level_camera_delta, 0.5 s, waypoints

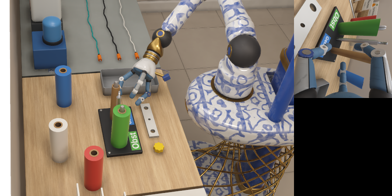R 59 1109 1131, -41 50 -76, -71 -70 -8, 66, tips 0 -41 146, 36 20 146, -36 21 147. Base. Camera 1212, 7 70 71, 99 -11 0

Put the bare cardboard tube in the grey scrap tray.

R464488502455497538501t500499500i500500500m500500500 B500500500
